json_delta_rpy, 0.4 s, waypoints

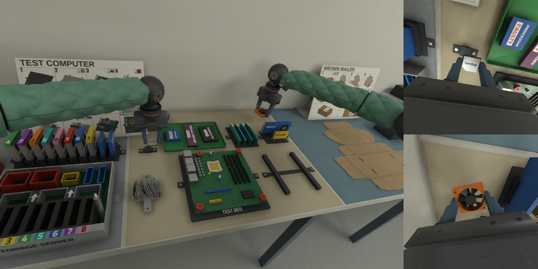R 953 -339 862, 1 0 -100, -94 -35 -1, 59. L 775 231 867, 0 0 -100, 1 -100 0, 39. Base. Camera 208 247 1380, 72 -27 -64, -23 -96 14

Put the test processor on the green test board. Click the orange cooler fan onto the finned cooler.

{"right": {"position": {"x": -77.5, "y": 49.3, "z": 64.4}, "rotation": {"roll": 0.1, "pitch": 0.2, "yaw": 0.0}, "grip": 0.48}, "left": {"position": {"x": -59.0, "y": -104.0, "z": 31.5}, "rotation": {"roll": -0.1, "pitch": 0.4, "yaw": 0.0}, "grip": 0.32}}
